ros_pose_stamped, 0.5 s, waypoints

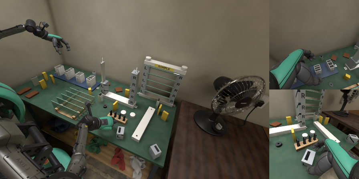R 430 -246 54, 25 39 -89, 84 -54 0, 66, tips 15 6 124, 23 87 125, 6 87 125, -10 40 66, -22 39 59. L 518 300 318, 15 -42 -90, -94 -34 0, 65, tips 15 -6 124, 24 -86 125, 6 -87 125, -10 -41 66, -22 -39 59. Base. Camera 121 -642 721, 65 45 -62, 63 -77 10
right_pose: {position: {x: 0.4296, y: -0.2457, z: 0.0541}, orientation: {x: -0.853, y: -0.465, z: -0.207, w: 0.115}}
right_gripper: {position: 0.0658}
right_thumb: {thumb_x: 0.0148, thumb_y: 0.0065, thumb_z: 0.1241}
right_index: {index_x: 0.0234, index_y: 0.0871, index_z: 0.1254}
right_middle: {middle_x: 0.0060, middle_y: 0.0873, middle_z: 0.1250}
right_ring: {ring_x: -0.0101, ring_y: 0.0399, ring_z: 0.0656}
right_little: {little_x: -0.0217, little_y: 0.0392, little_z: 0.0593}
left_pose: {position: {x: 0.5180, y: 0.3002, z: 0.3183}, orientation: {x: 0.796, y: -0.560, z: 0.187, w: 0.132}}
left_gripper: {position: 0.0654}
left_thumb: {thumb_x: 0.0150, thumb_y: -0.0063, thumb_z: 0.1242}
left_index: {index_x: 0.0238, index_y: -0.0864, index_z: 0.1252}
left_middle: {middle_x: 0.0060, middle_y: -0.0870, middle_z: 0.1248}
left_ring: {ring_x: -0.0097, ring_y: -0.0405, ring_z: 0.0661}
left_little: {little_x: -0.0215, little_y: -0.0393, little_z: 0.0592}
base: {forward: 0.0000, left: 0.0000, turn_left: 0.000}

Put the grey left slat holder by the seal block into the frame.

right_pose: {position: {x: 0.4361, y: -0.2362, z: 0.0323}, orientation: {x: -0.854, y: -0.464, z: -0.209, w: 0.113}}
right_gripper: {position: 0.0660}
right_thumb: {thumb_x: 0.0149, thumb_y: 0.0059, thumb_z: 0.1241}
right_index: {index_x: 0.0234, index_y: 0.0869, index_z: 0.1254}
right_middle: {middle_x: 0.0060, middle_y: 0.0871, middle_z: 0.1250}
right_ring: {ring_x: -0.0101, ring_y: 0.0398, ring_z: 0.0656}
right_little: {little_x: -0.0214, little_y: 0.0392, little_z: 0.0593}
left_pose: {position: {x: 0.5176, y: 0.3004, z: 0.3187}, orientation: {x: 0.796, y: -0.560, z: 0.187, w: 0.132}}
left_gripper: {position: 0.0657}
left_thumb: {thumb_x: 0.0151, thumb_y: -0.0060, thumb_z: 0.1242}
left_index: {index_x: 0.0237, index_y: -0.0872, index_z: 0.1252}
left_middle: {middle_x: 0.0060, middle_y: -0.0878, middle_z: 0.1248}
left_ring: {ring_x: -0.0097, ring_y: -0.0405, ring_z: 0.0663}
left_little: {little_x: -0.0208, little_y: -0.0394, little_z: 0.0594}
base: {forward: 0.0000, left: -0.0001, turn_left: 0.000}
